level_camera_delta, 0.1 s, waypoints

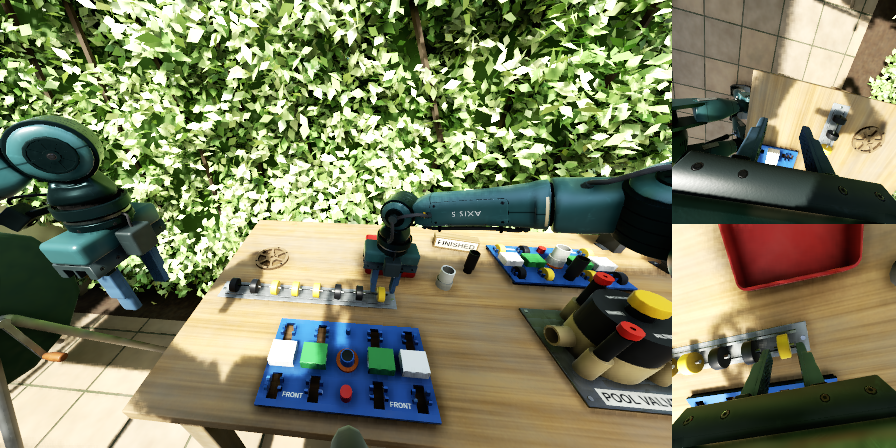R 111 411 373, -5 100 2, 100 5 -8, 34. L -295 268 242, 0 100 -1, 8 1 100, 45. Base. Camera 460, 0 53 85, 100 0 0

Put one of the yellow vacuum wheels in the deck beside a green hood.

R500505500500500500500 L501500500500500500500 B500500500
